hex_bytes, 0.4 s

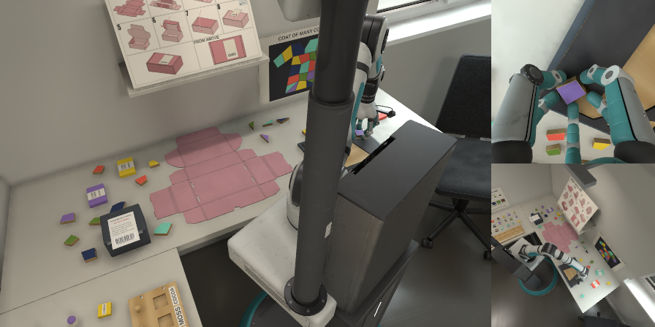R 392 856 1069, 0 100 0, -100 0 -4, 43, tips 0 -29 147, 28 -9 147, 17 24 147, -17 24 147, -28 -9 146. Base. Camera 1688, -4 68 73, 100 6 0

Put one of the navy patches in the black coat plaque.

7FE8117D56BD900801BAB800800800800800800800800800800800800800800800800800800
